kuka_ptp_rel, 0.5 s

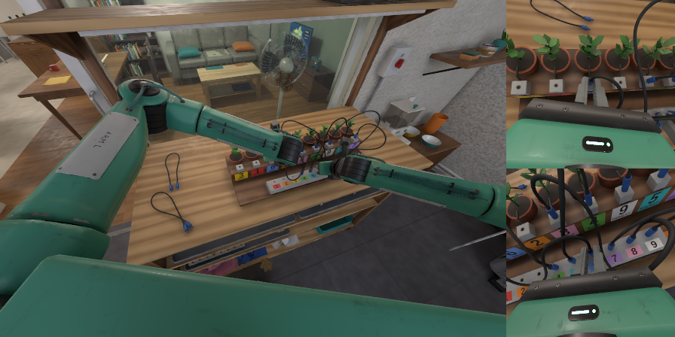R joints 74 55 -95 115 31 -52 68, 637 -223 74, 69 17 -70, 24 -97 0, 11. L joints 94 9 -110 100 49 -84 113, 632 -17 120, 66 16 -74, 24 -97 0, 11. Torso joints 697. Base. Head 6 49. Camera 130 7 605, 65 8 -75, 11 -99 0

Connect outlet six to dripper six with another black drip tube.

R: PTP_REL {A1 -2.55, A2 -1.19, A3 -0.13, A4 -2.57, A5 -2.30, A6 1.78, A7 0.67}
R: GRIP(0.0)
L: PTP_REL {A1 -2.55, A2 -0.48, A3 -1.12, A4 -1.94, A5 -2.15, A6 1.34, A7 0.26}
L: GRIP(0.3)
SET_torso({t1 -1.0})
